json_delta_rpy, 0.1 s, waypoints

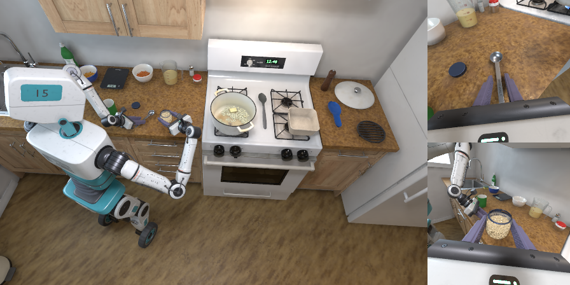R 440 -239 1127, 32 89 -34, 94 -34 0, 65. L 469 -5 929, 72 -18 -67, -25 -97 0, 34. Base. Camera -267 -852 2216, 51 22 -83, 43 -90 2

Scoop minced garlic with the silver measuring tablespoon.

{"right": {"position": {"x": -0.1, "y": 0.7, "z": 0.7}, "rotation": {"roll": -0.2, "pitch": -0.2, "yaw": -0.5}, "grip": 0.43}, "left": {"position": {"x": -0.2, "y": 0.1, "z": 0.0}, "rotation": {"roll": 0.1, "pitch": 0.1, "yaw": 0.0}, "grip": 0.00}, "base": {"forward": 0.3, "left": 0.1, "turn_left": 0.0}}
